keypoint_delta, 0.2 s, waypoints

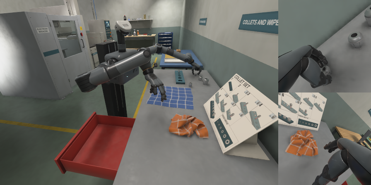R 91 391 676, 2 100 -3, 53 -3 -85, 96, tips 17 -13 122, 29 106 123, 6 107 125, -13 40 67. L 637 549 1413, 4 100 0, -98 4 20, 34, tips 17 -22 123, 26 -73 125, 6 -73 125, -13 -40 66. Base. Camera 1430, -2 48 88, 100 5 0

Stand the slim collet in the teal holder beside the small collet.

R500500500t500500500r500500500 L499501500507500499495501501t500499500i500502499m500503500r500500500 B500500500
